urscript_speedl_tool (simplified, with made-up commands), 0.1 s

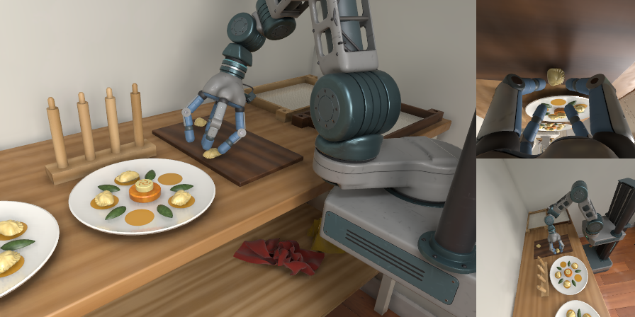R -57 377 832, -32 88 -36, 11 -34 -93, 57, tips 0 -38 158, 38 0 158, 0 38 158, -38 0 158. Base. Camera 435, 2 45 89, 100 -4 0

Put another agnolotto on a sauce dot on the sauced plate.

speedl(in_tool([0.023, -0.020, 0.031, 0.00, 0.00, 0.00]), a=5)
rq_move(181)
set_thumb([0.000, 0.030, 0.000])
set_index([-0.025, 0.000, 0.000])
set_middle([0.000, -0.031, 0.000])
set_ring([0.030, 0.000, 0.000])
set_base([0.000, 0.000, 0.00])
